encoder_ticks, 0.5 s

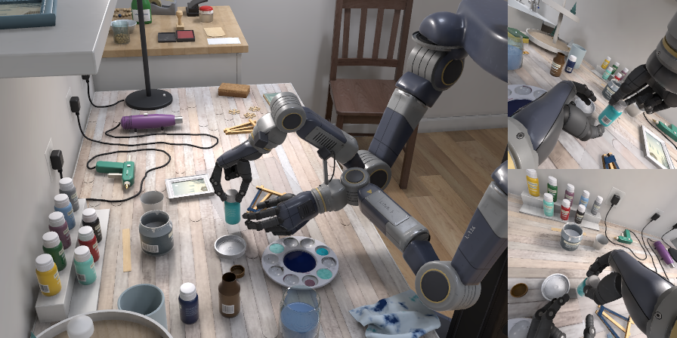R joints -19 37 6 91 -18 -93 38, 580 -104 103, 7 20 -98, 90 -44 -3, 21, tips 16 30 124, 23 63 125, 7 69 126, -10 43 56, -22 42 50. L joints -3 27 -68 85 -48 -79 153, 527 -77 70, 77 -49 -40, -57 -82 -9, 52, tips 15 -13 124, 24 -80 125, 6 -80 125, -10 -40 66, -22 -39 59. Torso joints 499. Camera 693 847 768, -14 -84 -53, -99 16 2
1826,2468,2115,3084,1846,995,2476,21,16,30,124,23,63,125,7,69,126,-10,43,56,-22,42,50,2012,2351,1275,3013,1498,1153,3785,52,15,-13,124,24,-80,125,6,-80,125,-10,-40,66,-22,-39,59,499

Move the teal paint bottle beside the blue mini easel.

1843,2436,2121,3102,1852,1005,2455,6,15,42,121,22,62,125,7,58,122,-11,43,56,-22,42,50,1942,2387,1300,2961,1518,1132,3811,52,15,-14,124,24,-80,125,6,-81,125,-10,-41,66,-21,-39,59,499
